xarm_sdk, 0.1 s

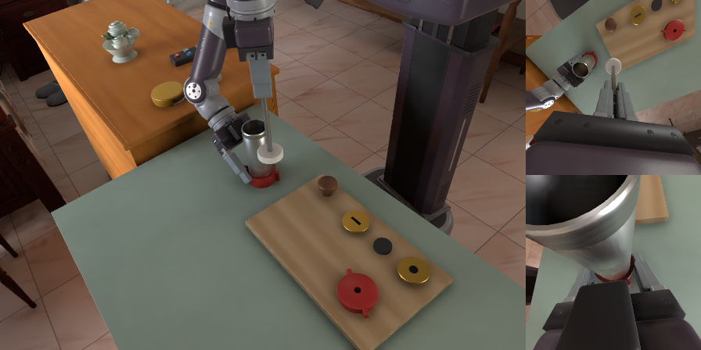R 486 78 805, -18 75 -64, 97 23 -1, 67. L 503 188 1089, 1 1 -100, 50 87 1, 9. Base. Camera 739 698 1452, -27 -65 -71, -87 48 -11
right.set_servo_cartesian([485.9, 77.7, 805.4, -179.3, -50.1, 102.9])
right.set_gripper_position(606)
left.set_servo_cartesian([502.9, 188.2, 1089.4, 179.5, 0.2, 149.9])
left.set_gripper_position(85)
base.move(0.0, 0.0, 0.0)

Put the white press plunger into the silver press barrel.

right.set_servo_cartesian([485.9, 77.4, 805.9, -179.4, -50.1, 103.0])
right.set_gripper_position(521)
left.set_servo_cartesian([508.3, 128.8, 1099.4, 180.1, 0.3, 160.0])
left.set_gripper_position(0)
base.move(0.1, -0.2, 0.0)
